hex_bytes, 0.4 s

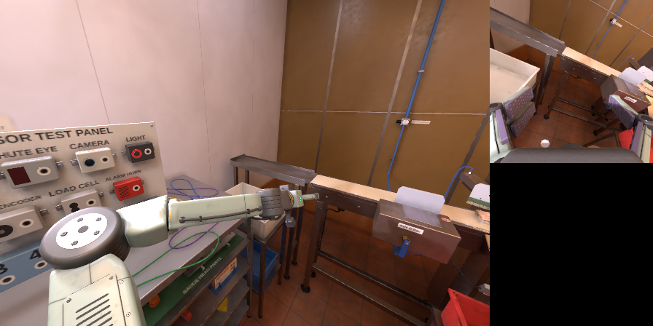R 211 335 551, 59 37 72, 80 -38 -46, 118. Base. Head -22 19. Camera 1353, 0 33 94, 100 0 0

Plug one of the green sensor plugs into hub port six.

7195AD47F98B5E933E6E3800800800800800
